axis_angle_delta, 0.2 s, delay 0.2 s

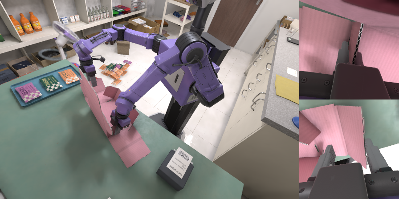R 539 -211 882, -2 15 -99, 17 -97 -15, 61. L 504 131 818, 27 7 -96, 26 -96 0, 6. Base. Camera 598 494 1502, -39 -54 -74, -88 46 14

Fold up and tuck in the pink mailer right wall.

right position: 0.5 -2.6 -2.9; rotation: 0.99 0.16 0.00 3.8; gripper: 6.0
left position: 0.0 -0.1 -0.9; rotation: -0.97 -0.23 -0.04 0.3; gripper: 0.0
base: 0.0 0.0 0.0
